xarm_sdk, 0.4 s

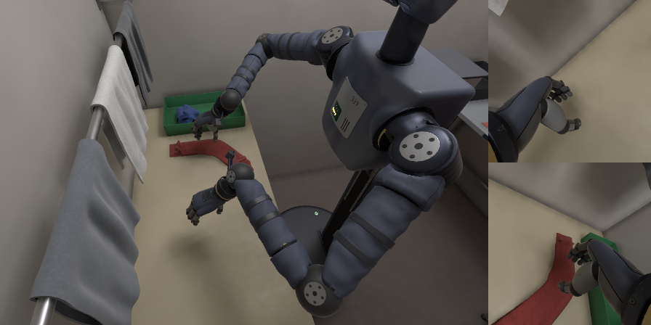R 508 -269 905, 1 0 -100, 93 -37 1, 52, tips 15 13 124, 21 80 125, 4 80 125, -13 81 122, -28 82 109. L 519 81 914, 0 0 -100, -100 3 0, 52, tips 15 -13 124, 21 -80 125, 4 -80 125, -13 -81 122, -27 -83 109. Base. Camera 463 497 1636, -9 -64 -76, -99 14 0
right.set_servo_cartesian([508.3, -269.0, 904.9, 179.7, -0.2, 68.5])
right.set_gripper_position(460)
right.move_thumb(15.0, 13.2, 124.3)
right.move_index(21.1, 80.1, 125.3)
right.move_middle(4.2, 80.1, 125.1)
right.move_ring(-12.6, 80.7, 121.8)
right.move_little(-27.8, 82.4, 109.4)
left.set_servo_cartesian([518.7, 81.0, 913.9, -180.0, -0.2, -91.9])
left.set_gripper_position(462)
left.move_thumb(14.8, -13.1, 124.2)
left.move_index(21.0, -80.3, 125.4)
left.move_middle(3.8, -80.2, 125.0)
left.move_ring(-12.7, -81.0, 121.7)
left.move_little(-27.4, -83.2, 109.2)
base.move(0.0, 0.0, 0.0)

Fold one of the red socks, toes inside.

right.set_servo_cartesian([491.3, -257.0, 904.1, 179.7, -0.2, 65.2])
right.set_gripper_position(476)
right.move_thumb(14.9, 12.2, 124.3)
right.move_index(21.0, 80.6, 125.3)
right.move_middle(4.2, 81.1, 125.1)
right.move_ring(-12.6, 81.3, 121.8)
right.move_little(-27.8, 83.6, 109.4)
left.set_servo_cartesian([518.6, 80.6, 913.8, -180.0, -0.2, -91.9])
left.move_thumb(14.9, -13.0, 124.3)
left.move_index(21.0, -79.9, 125.3)
left.move_middle(3.8, -80.8, 125.0)
left.move_ring(-12.7, -81.2, 121.7)
left.move_little(-27.4, -83.4, 109.1)
